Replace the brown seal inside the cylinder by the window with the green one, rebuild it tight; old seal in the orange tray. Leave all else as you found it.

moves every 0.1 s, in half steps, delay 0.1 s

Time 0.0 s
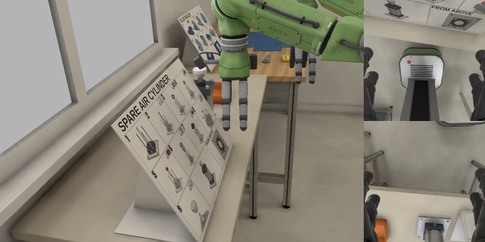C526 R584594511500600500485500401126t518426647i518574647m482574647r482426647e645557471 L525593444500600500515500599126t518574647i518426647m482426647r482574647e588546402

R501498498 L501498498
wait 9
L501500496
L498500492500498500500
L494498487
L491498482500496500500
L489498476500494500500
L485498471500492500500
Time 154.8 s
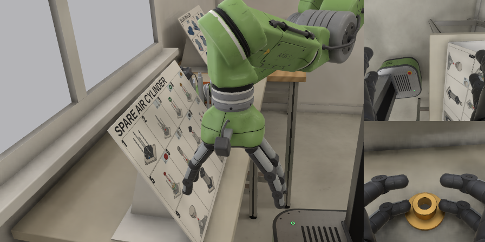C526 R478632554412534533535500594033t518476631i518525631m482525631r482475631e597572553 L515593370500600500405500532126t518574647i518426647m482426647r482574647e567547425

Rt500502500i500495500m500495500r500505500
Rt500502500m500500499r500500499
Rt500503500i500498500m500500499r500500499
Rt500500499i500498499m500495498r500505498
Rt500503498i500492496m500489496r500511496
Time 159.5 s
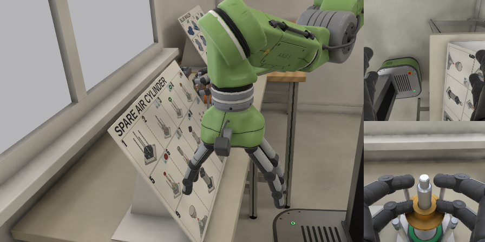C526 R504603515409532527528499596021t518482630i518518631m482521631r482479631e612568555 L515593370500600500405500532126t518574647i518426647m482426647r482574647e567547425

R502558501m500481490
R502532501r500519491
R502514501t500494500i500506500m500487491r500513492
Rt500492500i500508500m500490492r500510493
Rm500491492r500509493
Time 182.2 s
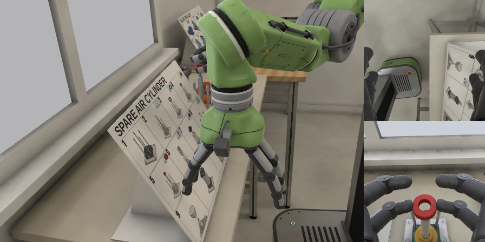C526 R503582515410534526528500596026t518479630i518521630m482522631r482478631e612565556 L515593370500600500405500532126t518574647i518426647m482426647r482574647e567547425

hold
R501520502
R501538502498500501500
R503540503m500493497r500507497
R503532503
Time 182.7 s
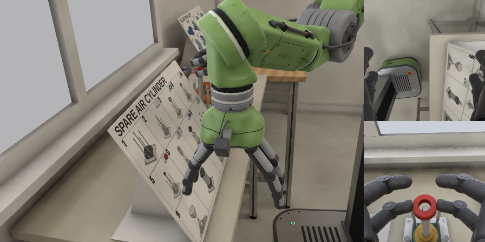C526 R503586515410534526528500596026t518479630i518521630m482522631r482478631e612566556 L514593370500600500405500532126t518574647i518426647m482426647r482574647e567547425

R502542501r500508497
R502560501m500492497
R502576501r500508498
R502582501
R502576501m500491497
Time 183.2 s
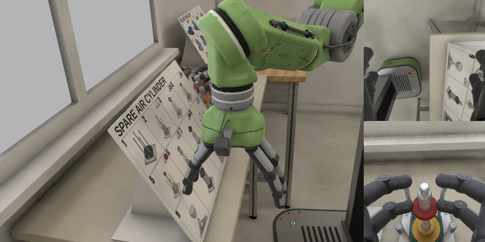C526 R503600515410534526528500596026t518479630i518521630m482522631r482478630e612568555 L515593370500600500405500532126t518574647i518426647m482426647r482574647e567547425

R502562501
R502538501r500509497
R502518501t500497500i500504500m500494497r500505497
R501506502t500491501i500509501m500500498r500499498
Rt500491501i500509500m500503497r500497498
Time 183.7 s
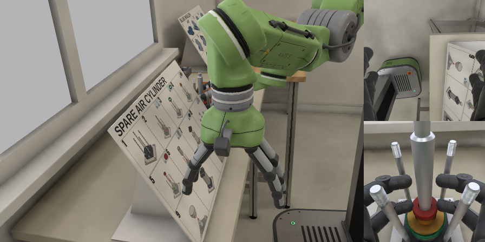C526 R503613515410534526528500596027t518478630i518522630m482523631r482478631e610569553 L515593370500600500405500532126t518574647i518426647m482426647r482574647e567547425

Ri500506500m500504498r500496498
Rt500498500m500504499r500496500
Rt500500499m500505501r500495501
Rm500504502
Rr500497501
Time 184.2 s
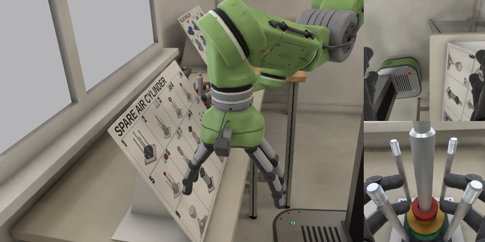C526 R503614515410534526528500596045t518469631i518530631m482528629r482472629e610570553 L515593370500600500405500532126t518574647i518426647m482426647r482574647e567547425

hold
hold
R502472501
R502444501
R502412501
R502396501
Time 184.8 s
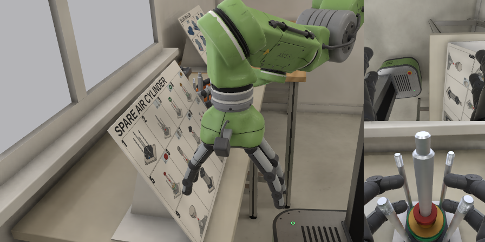C526 R503609515410534526527500596045t518470630i518530631m482530630r482470630e611569554 L514593370500600500405500532126t518574647i518426647m482426647r482574647e567547425

R501390504498500499500
R500398508495502497500t500498501i500502501m500502501r500498501
R496430522486506494500t500494506i500508508m500508508r500492508
R494466537474512489500t500490513i500513516m500513516r500487516
R491496555464518483500t500485514i500511512m500512512r500489512
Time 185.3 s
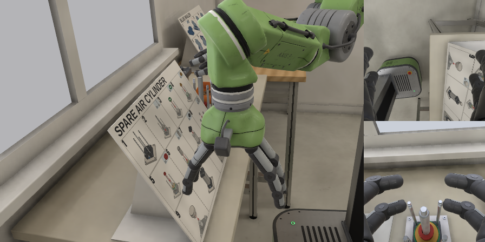C526 R503585517411538525529504596050t518467633i518533633m482533633r482467633e613565557 L515593370500600500405500532126t518574647i518426647m482426647r482574647e567547425

R488510566455522480500t500486509i500512507m500512507r500488507
R485516573452526476500
R486518575451528474500m500505501
R485518573453532474500
R483516573456534475500
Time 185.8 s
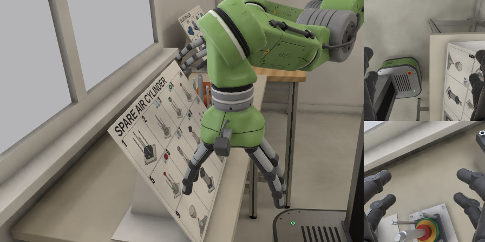C526 R500587533425563521550532581084t518450647i518550646m482550646r482450646e612563557 L515593370500600500405500532126t518574647i518426647m482426647r482574647e567547425

R483518573459536474500
R484518575461538472500
R484518575465540471500
R484518575466542470500
R485518573468544469500
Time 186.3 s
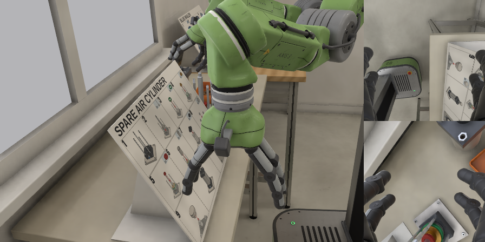C526 R495593552449585515580540546085t518449647i518551646m482551646r482449646e601560557 L515593370500600500405500532126t518574647i518426647m482426647r482574647e567547425

R485518573470546469500
R483518573474546468500
R483518573479546469500
R483518573482546468500
R486518568485544469500
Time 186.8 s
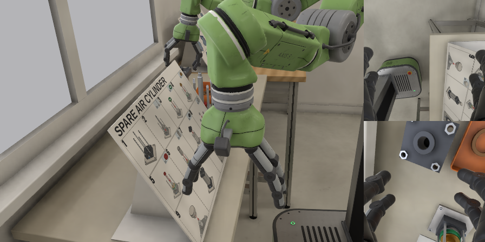C526 R491599570479598506598521501085t518449647i518551646m482551646r482449646e580553562 L515593370500600500405500532126t518574647i518426647m482426647r482574647e567547425

R489512555490536474500
R494508539495524483500
R500502521498512492500
hold
hold
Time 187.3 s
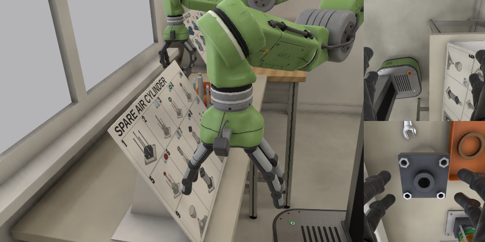C526 R489602582500600500596500473085t518449647i518551646m482551646r482449646e565545569 L514593370500600500405500532126t518574647i518426647m482426647r482574647e567547425

hold
R501518502500502500500
R501538502500504500500
R502554501
R502558501
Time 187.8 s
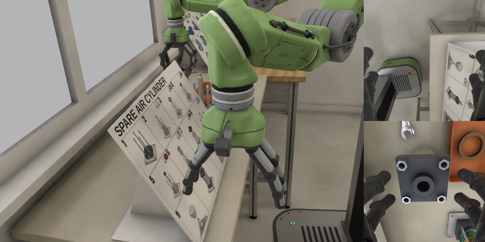C526 R489606582500600500596500471085t518449647i518551646m482551646r482449646e565546569 L515593370500600500405500532126t518574647i518426647m482426647r482574647e567547425

R502558501
R502550501
R502528501
R504510501
hold
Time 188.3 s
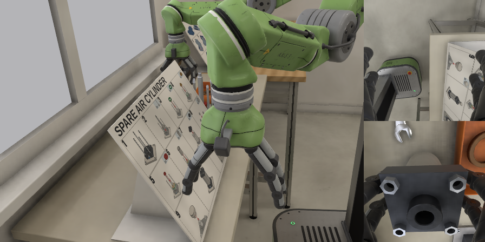C526 R489619582501600500596500471085t518449647i518551646m482551646r482449646e565550569 L515593370500600500405500532126t518574647i518426647m482426647r482574647e567547425

Rt500505500i500497500m500497500r500504500
Rt500511495i500491497m500491497r500509497
Rt500513490i500488492m500487492r500513491
Rt500508492i500489490m500489490r500508494
Rt500505493i500495493m500495493r500505493
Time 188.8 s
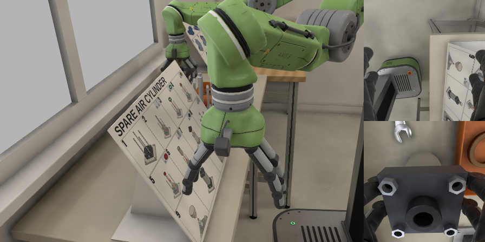C526 R489619582500600500596500471065t518460642i518542643m482542643r482459643e565550568 L515593370500600500405500532126t518574647i518426647m482426647r482574647e567547425

Rt500500502i500497496m500499498r500501500
Rt500508502i500488500m500488500r500514498
Rt500518499i500475496m500474495r500527494
Rt500526491i500466489m500465488r500536486
R502500501t500525491m500467488
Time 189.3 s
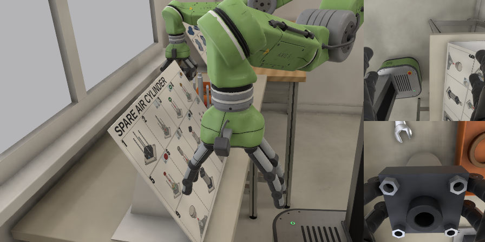C526 R489619582500600500596500471055t518464640i518535638m482535638r482464639e565550568 L515593370500600500405500532126t518574647i518426647m482426647r482574647e567547425

Ri500469489r500535487
Rm500469489r500534487
Rt500523492i500470490r500533488
R502496501m500470490r500532488
R502476501
R502450499i500471491m500471491r500532489
R499416496t500522492m500471490r500531489
R498396486m500470490
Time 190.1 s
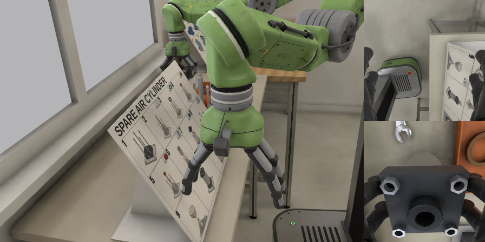C526 R489615582500600500596500471054t519465640i518535638m482535639r482464639e566550568 L514593370500600500405500532126t518574647i518426647m482426647r482574647e567547425

R492400459
R486418429
R481436410
R479442404499498498500
R485446404
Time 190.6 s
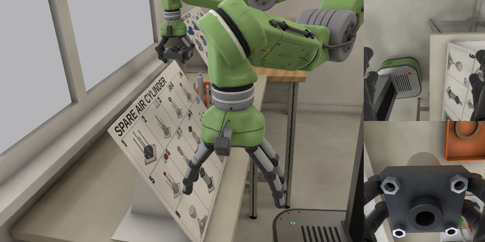C526 R487595569500600500596500471054t519465640i518535639m482535639r482465639e563543563 L515593370500600500405500532126t518574647i518426647m482426647r482574647e567547425

R495446404
R509446406
R520442409t499522492i500470490
R533442412500498500500
R544446415
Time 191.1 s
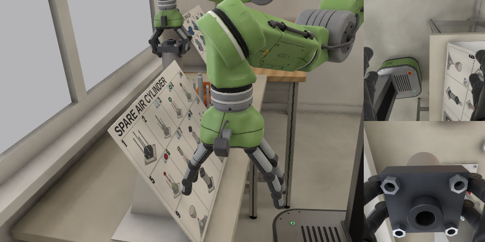C526 R486582544500600501596500472054t519465640i518535639m482535639r482465639e561537553 L514593370500600500405500532126t518574647i518426647m482426647r482574647e567547425

R554448418e530474466 Le498502499
R562448424
R565448429
R564456434t500523491i501469489m501469489r501532489
R553484445499498498500
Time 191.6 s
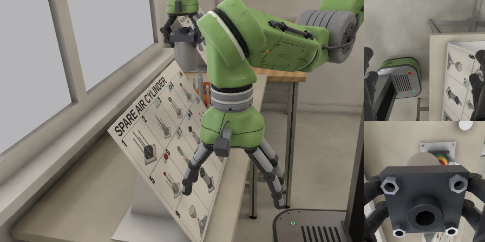C526 R499569523500600501596501473054t519465640i518535639m482535639r482465639e570531545 L514593370500600500405500532126t518574647i518426647m482426647r482574647e567547425

R539516462
R520540482
R509546495
R503532503
hold
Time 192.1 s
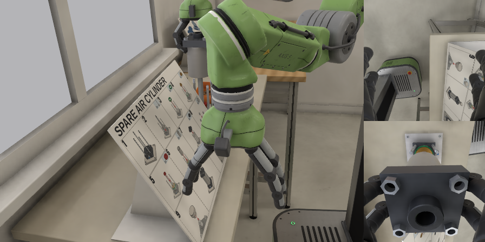C526 R507574514501600501596500473053t519465640i518535639m482535639r482465639e575535542 L514593370500600500405500532126t518574647i518426647m482426647r482574647e567547425

hold
hold
hold
hold
R502500501499500498500
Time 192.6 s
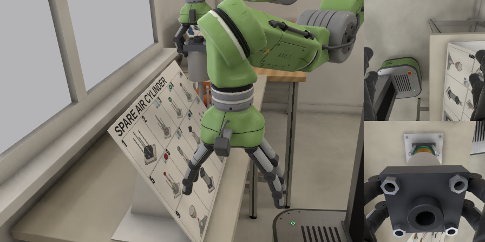C526 R507576514501600501596500473053t519465640i518535639m482535639r482465639e575537542 L515593370500600500405500532126t518574647i518426647m482426647r482574647e567547425

R502504501
R502506501499500498500
R503506503t499523490i501469489m501469489r501532489e496498501
R503506503i501469489m501469490r501532489e498498501
R504512501e498504501
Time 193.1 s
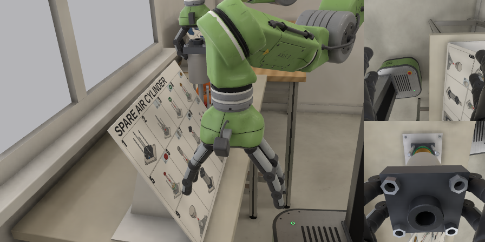C526 R507578514502600501596498473053t519465640i518535639m482535639r482465639e574537542 L514593370500600500405500532126t518574647i518426647m482426647r482574647e567547425

R504526501i501469489m501469489r501531489e502514499
R502544501t500524490i501469489m501468489r501531489
R503556503
R503562503i501468489m501468489r501531489
R503562503i501468489m501468489r501532489
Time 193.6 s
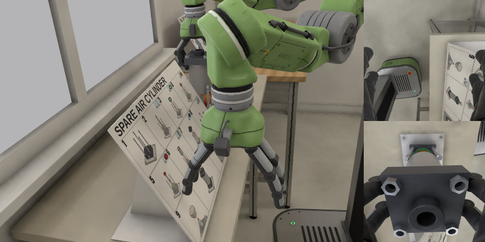C526 R507587514502600501596498473053t518465640i518535639m482535639r482465639e575542543 L514593370500600500405500532126t518574647i518426647m482426647r482574647e567547425

R502554501
R502536501i501468488m501468488r501532489
R502522501i501468488m501467488r501532489
R502512501t500524489i501468488m501467488r501532489
R502506501i501468488m501467488r501532489
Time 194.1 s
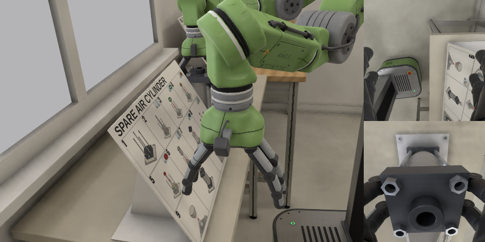C526 R507600514502600501596498473053t519465640i518535639m482535639r482465639e577549543 L514593370500600500405500532126t518574647i518426647m482426647r482574647e567547425

R505506503i501468488m501467488r501532488
R505504503i501468488m501467488r501532489
R502504501i501467488m501467488r501532489
R502504501i501467488m501467488r501532489
R502506501i501467488m501467488r501532489
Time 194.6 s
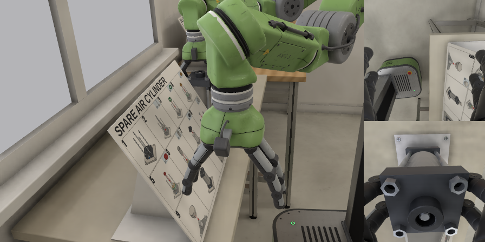C526 R507603514502600500596498473053t519466640i518535639m482535639r482465639e577550544 L514593370500600500405500532126t518574647i518426647m482426647r482574647e567547425

R504506501i501467488m501467488r501532489
R502504501i501467488m501467488r501532489
R503504503i501467488m501467488r501532489
R503506503i501467488m502467488r502532489
R502504501i502467488m502467488r502532489
